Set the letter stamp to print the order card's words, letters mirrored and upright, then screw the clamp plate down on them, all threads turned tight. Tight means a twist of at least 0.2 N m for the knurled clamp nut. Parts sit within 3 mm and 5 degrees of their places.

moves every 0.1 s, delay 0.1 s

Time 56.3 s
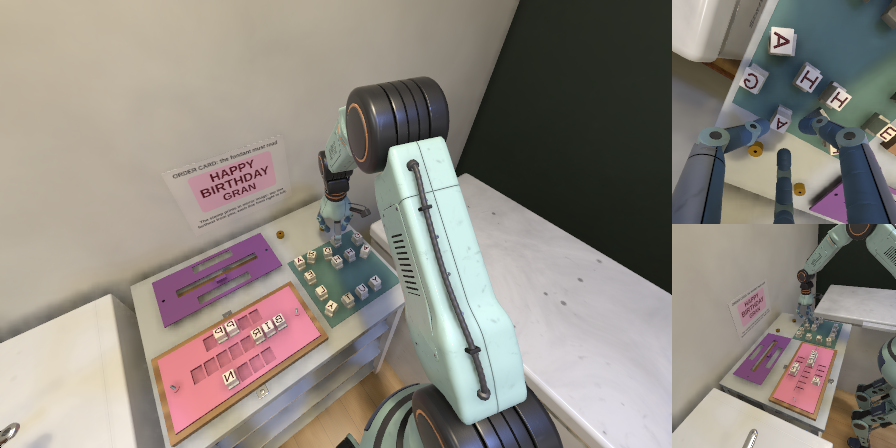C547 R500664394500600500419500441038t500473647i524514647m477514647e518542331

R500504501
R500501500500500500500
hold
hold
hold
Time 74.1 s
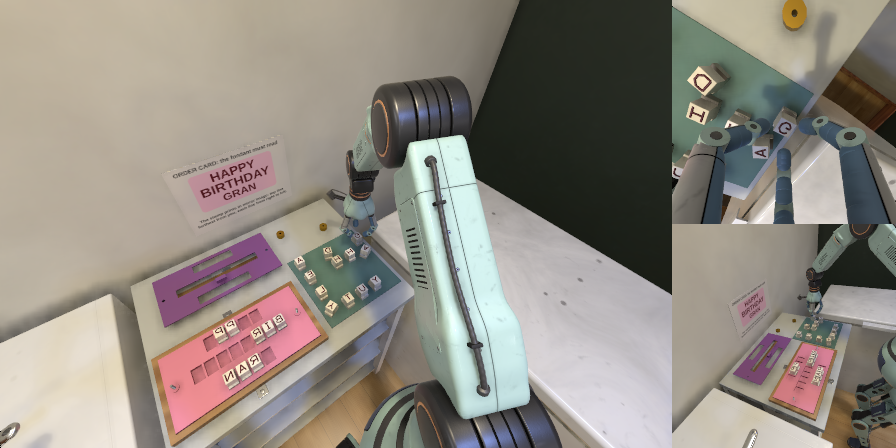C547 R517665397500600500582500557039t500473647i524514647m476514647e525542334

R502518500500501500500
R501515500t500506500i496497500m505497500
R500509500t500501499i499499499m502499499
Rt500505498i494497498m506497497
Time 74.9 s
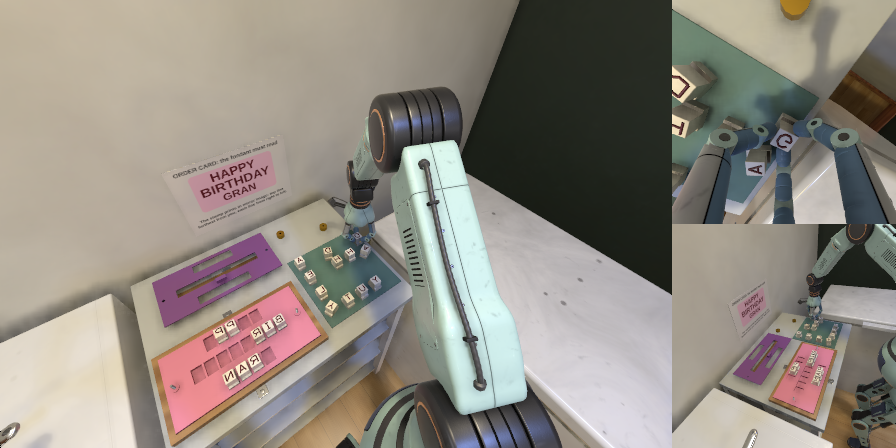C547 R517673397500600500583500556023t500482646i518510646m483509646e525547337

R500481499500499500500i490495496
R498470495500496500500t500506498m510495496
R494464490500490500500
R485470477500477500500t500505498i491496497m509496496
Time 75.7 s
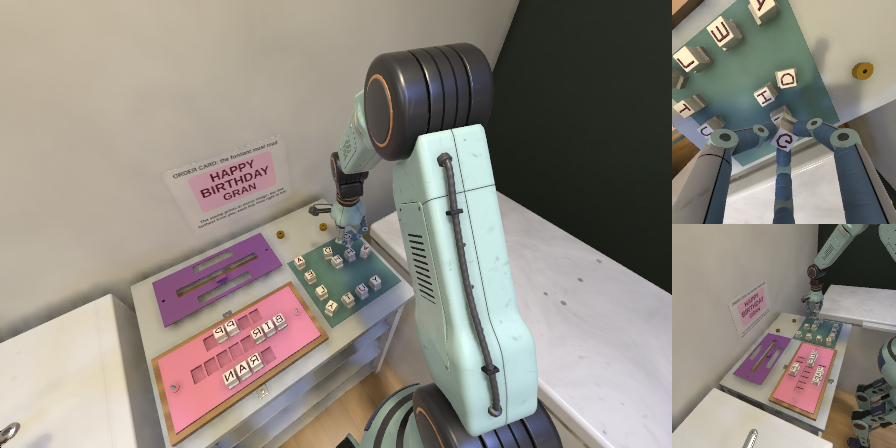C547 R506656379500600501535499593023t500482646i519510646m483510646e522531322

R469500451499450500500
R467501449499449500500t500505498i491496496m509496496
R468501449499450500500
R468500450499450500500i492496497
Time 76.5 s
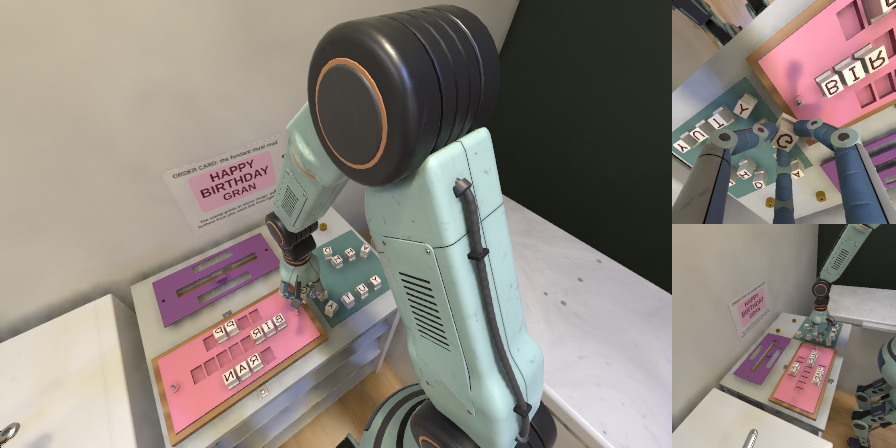C547 R478656336501600501409500541023t500482646i519510646m483510646e511521301

R469501450499450500500t500505498i491496496m509496496
R469501452499452500500
R471503457499457501500
R479512467499467501500
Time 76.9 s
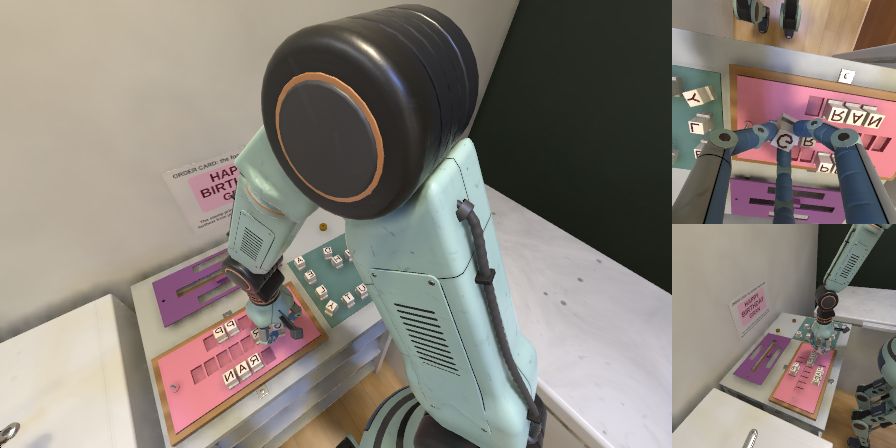C547 R465656314501600501405501469023t500482646i519510646m483510646e505519292

R486520478499478500500m510496496
R493520490499490500500
R498515497
R500508500
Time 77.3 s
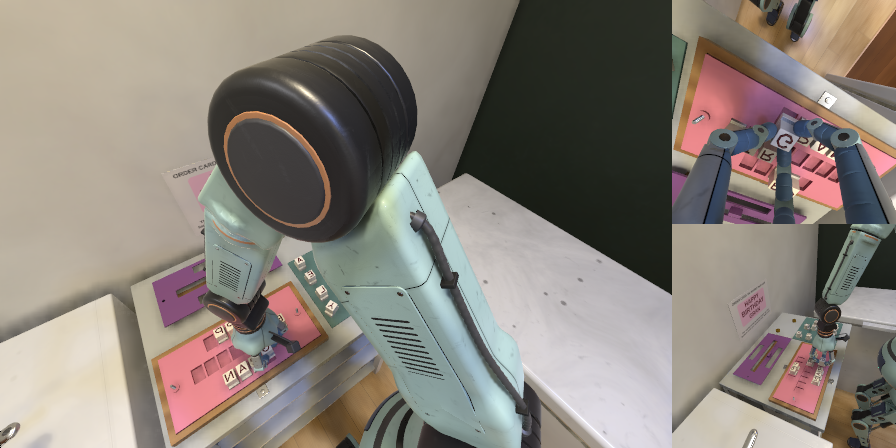C547 R460664306501600500417500444023t500482646i519510646m483510646e497523290

hold
hold
R500500500
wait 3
R499505500
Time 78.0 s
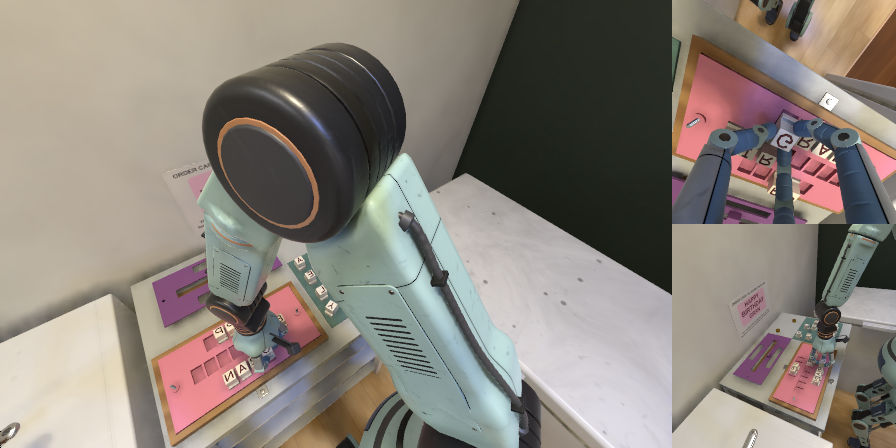C547 R460665306500600500417500444023t500482646i519510646m483510646e496524291

R498509500499500500500
R499509500
R500507500
R500506500
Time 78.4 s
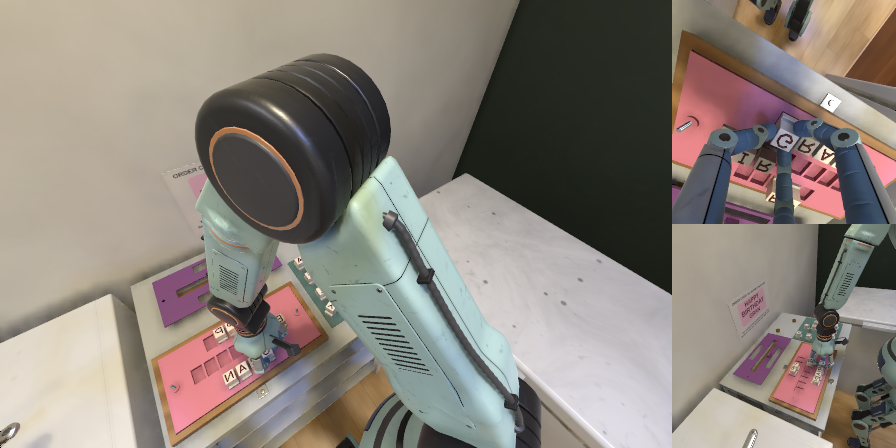C547 R459668306500600499417500444023t500482646i519510646m483510646e494526293

R500506500i490497496
R500504500
hold
hold
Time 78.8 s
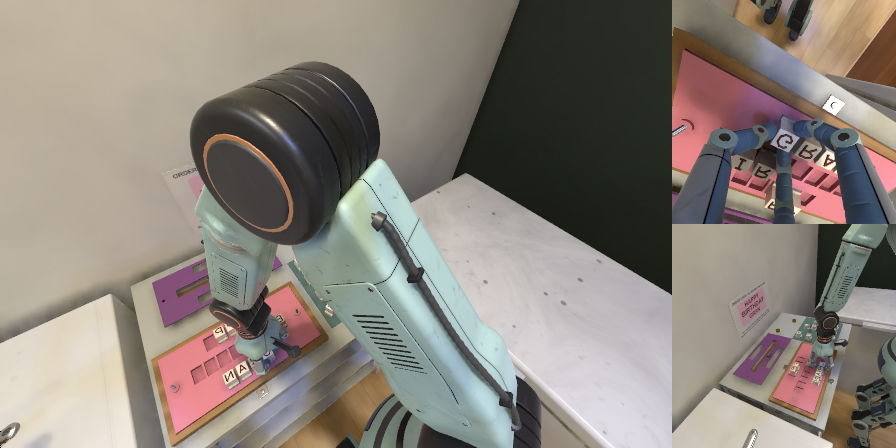C547 R459670306500600499417500444023t500482646i518510646m483510646e492527294

Rt500502499i495499498m505498498
Rt500499500i500499500m501500500
Rt500498500i502501500m498501500
Rt500496500i503502500m497502500
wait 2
Rt500498500i500501500m498501500
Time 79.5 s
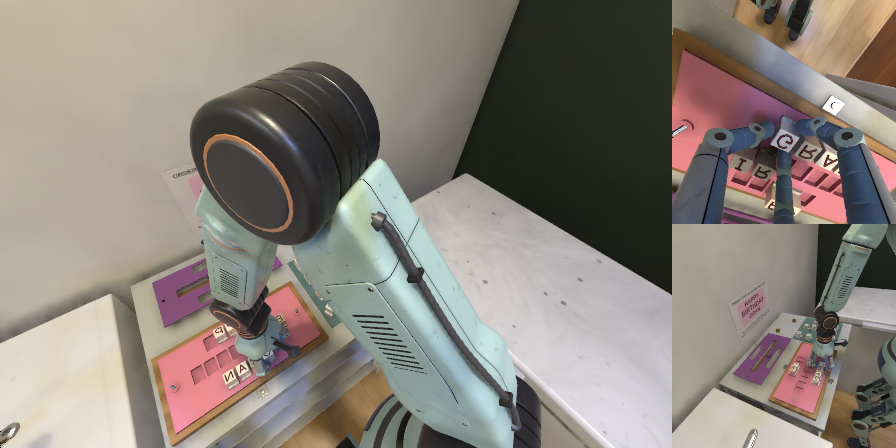C547 R459670306500600499417500444031t500478646i522512646m480512646e492527294

Rt500497500
Rt500497501
hold
Ri500500501
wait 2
R500492500
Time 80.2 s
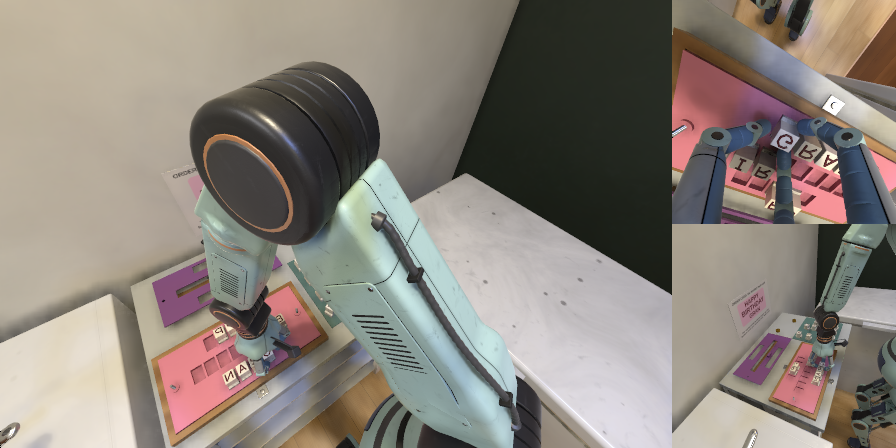C547 R459670306500600499417500444034t500475647i522513647m478512646e492527294

R501484501500499500500
R507479506500494500500
R516478513500488500500t500498500i502501500m498501501
R529484524500480500500
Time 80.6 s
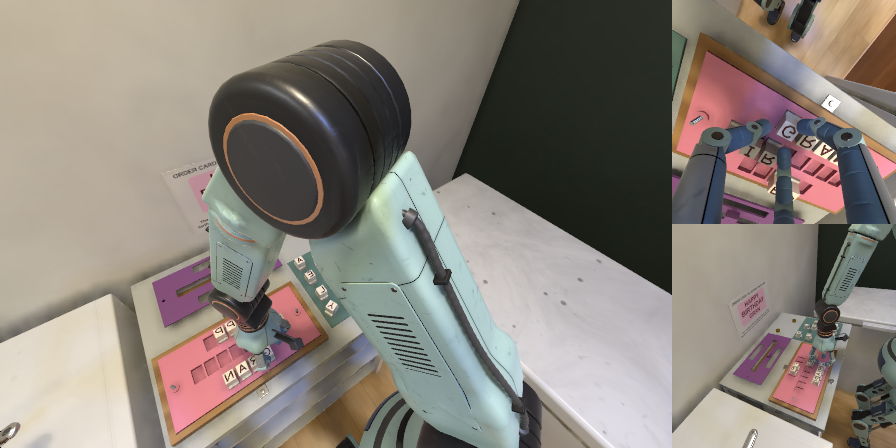C547 R461663308500600499421499439034t500475647i522513647m478512646e497524292

R539493532500472500500m498501500
R542498536501469500500
R543500537501467499500
R543501535501468499500
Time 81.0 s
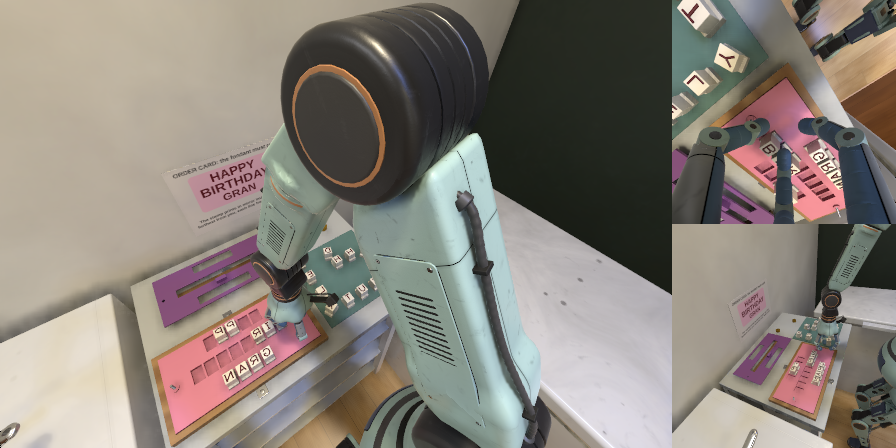C547 R478660322499600499452499412038t500473647i523514647m477513646e507520295

R541501534501470500500
R533505528501475500500
R525511521501481499500
R514513512501490499500
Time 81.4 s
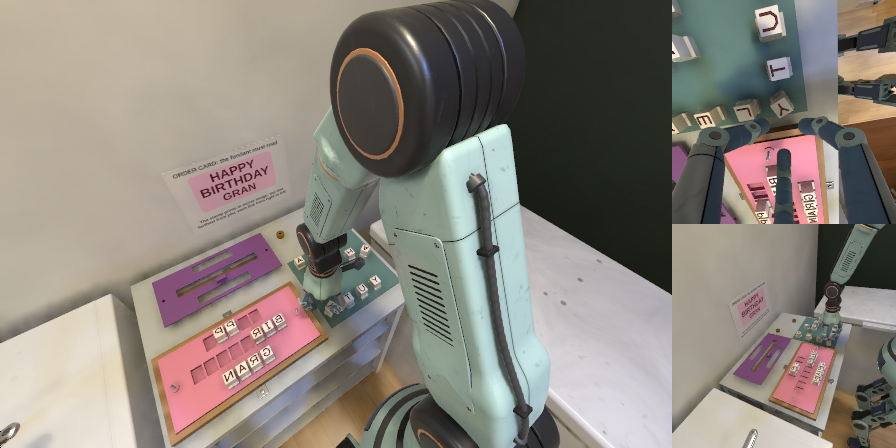C547 R493662335499600499491499400039t500473647i524514647m476514646e514520302

R506512505501496499500
R501507502
hold
hold
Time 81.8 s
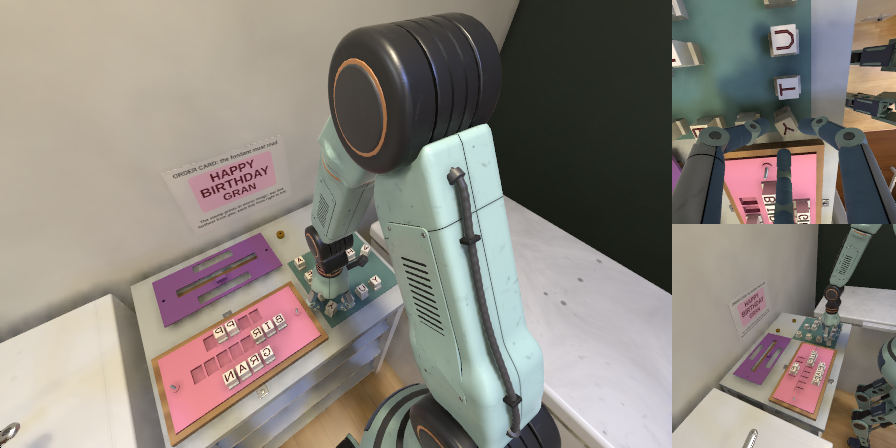C547 R496666337500600500497500400039t500473647i524514647m476514646e514523307

hold
hold
R501507498500502500500
R502513497500504500500t500505500i495497500m504498500
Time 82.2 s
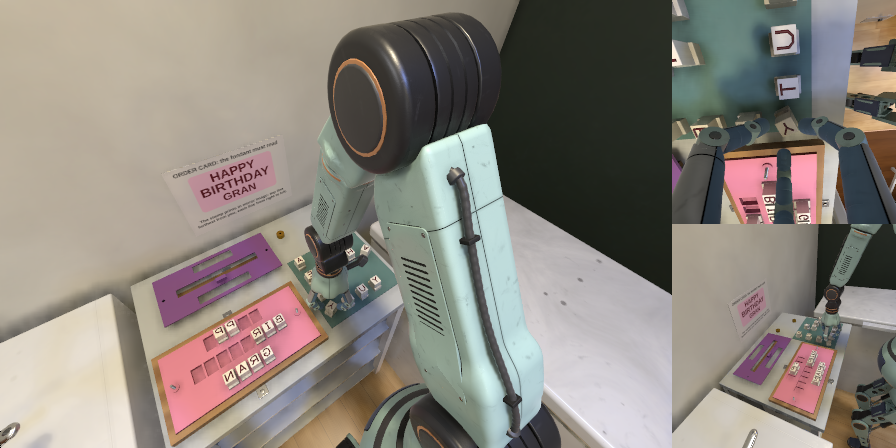C547 R496666337500600500497500400039t500473647i524514647m476514646e514523307

R501515498
R500513500t500505500i495497500m504498500
R500508500t500504500i497498499m504498500
Rt500503499i495497498m503498499
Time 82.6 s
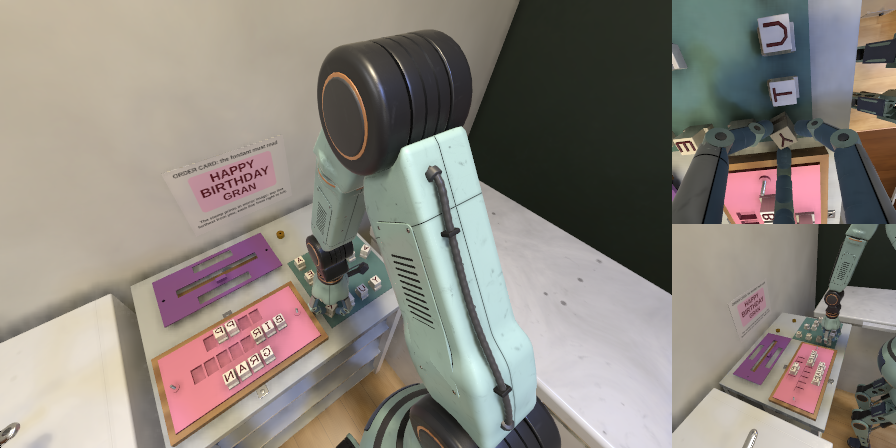C547 R497672336500600500494500400029t500478647i519511647m480512646e511526311

Rt500506498i492495496m507495497
Rt500508496i489494495m510493495
R500499500t500505498i494497498m507496497
R500492500i496497498m506496497
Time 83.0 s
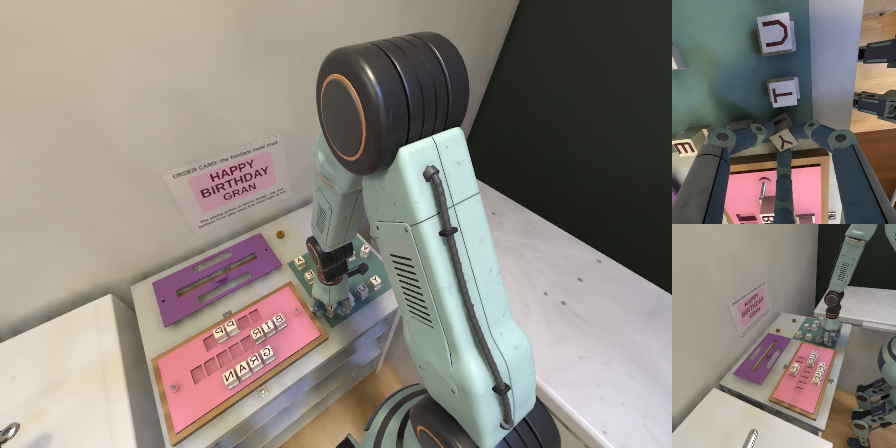C547 R497672336500600500494500400023t500480646i515509645m482511646e511527311

R499483500
R497472499500503500500
R491466496500507500500
R476471492500518500500
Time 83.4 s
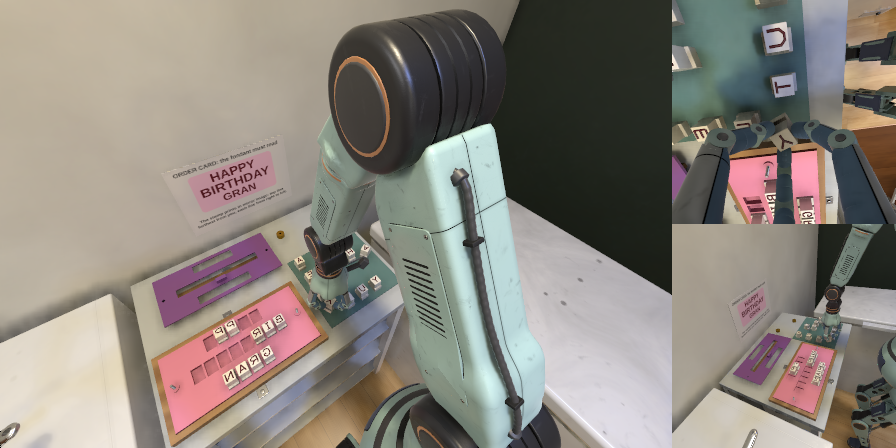C547 R496663336500600500491500400024t500480646i516509646m482511646e514522306

R461481488500529500500t500506498i494497498m507495497
R450492486499537501500t500507497i493497497m508494496
R446498484499541501500t500508497i492496496
R444500483500543501500
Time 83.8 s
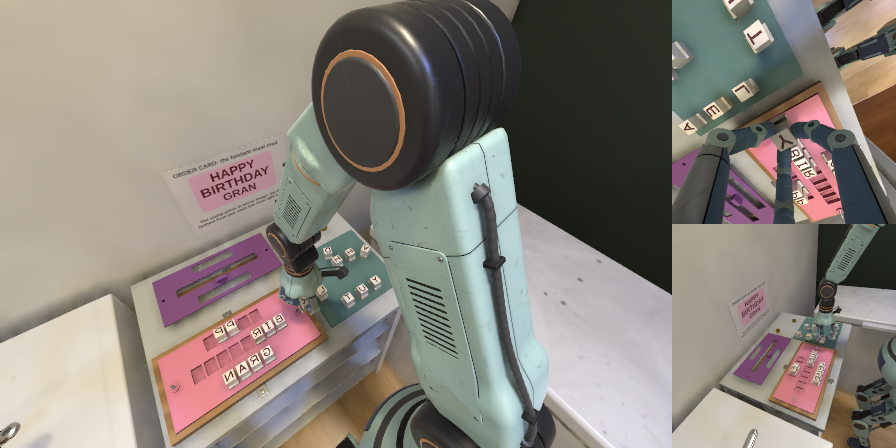C547 R478656331500600500448500414023t500480646i515509646m482511646e512519297

R442500482500543501500m509493496
R443500482499543501500
R443500483499544501500
R443501483500543501500
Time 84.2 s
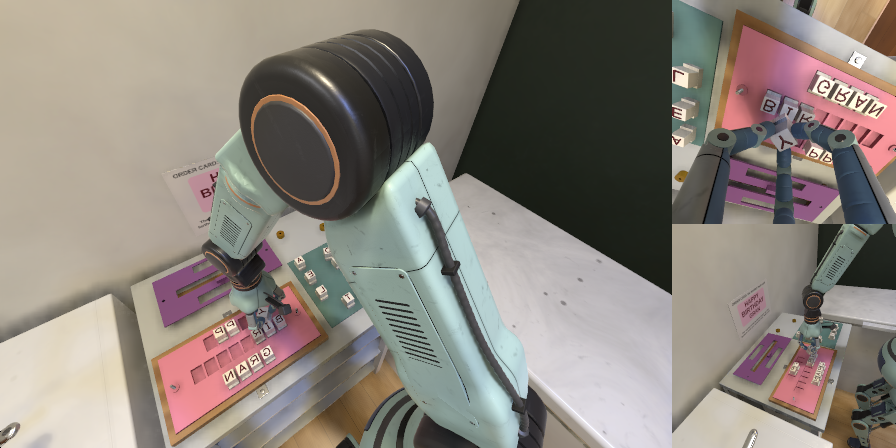C547 R454656323501600500407501462023t500480646i515509645m482510646e500523295

R444501483500542501500
R446502484500541502500
R452504486500537502500
R466512490499526501500
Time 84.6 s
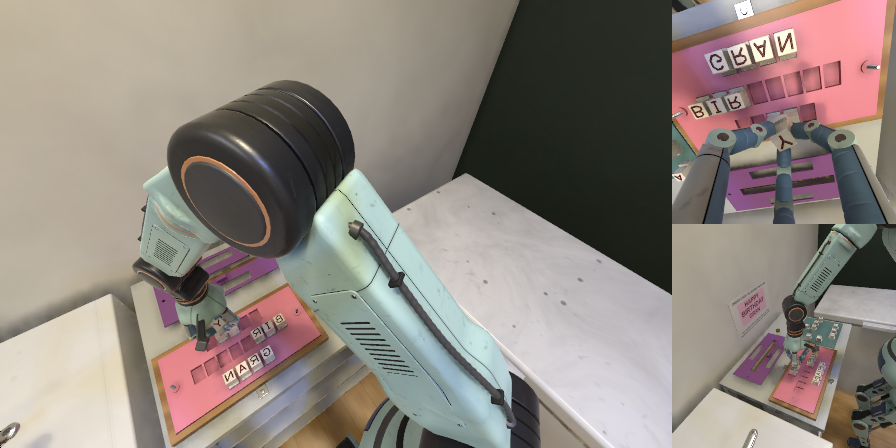C547 R430656316501600501403500523023t500480646i515509645m482510646e488530293

R479520494499517501500
R490519497500508501500
R497514499t500506497i495497498m507494496
R500508500t500505498i497498499m505495497
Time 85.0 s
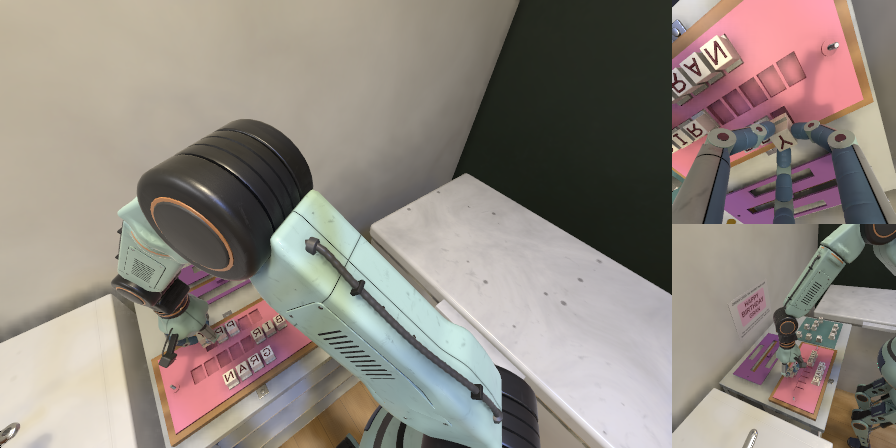C547 R422664313500600500410500543023t500480646i515509645m482510646e479538293

hold
hold
Ri496497498m506495497
hold
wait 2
